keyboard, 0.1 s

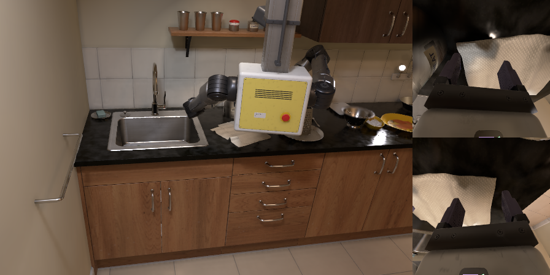R 383 784 1731, 2 100 1, 70 0 -72, 75. L 261 801 1897, 11 99 3, 37 -1 -93, 75. Base. Camera 1724, 2 46 89, 100 -5 0

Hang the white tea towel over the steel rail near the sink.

R> d1 f3 L> d2 w1
